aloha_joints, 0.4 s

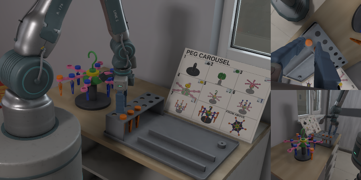R joints 22 27 135 24 13 26, 408 -128 144, 13 5 -99, 94 32 14, 33. Torso joints 243. Base. Camera -744 -703 835, 82 37 -44, 43 -90 3
[0.384, 0.465, 2.361, 0.416, 0.234, 0.462, 0.37, 0.243, 0.000, 0.000, 0.000]

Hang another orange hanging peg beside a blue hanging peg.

[0.389, 0.480, 2.366, 0.430, 0.218, 0.416, 0.37, 0.243, 0.000, 0.000, 0.000]
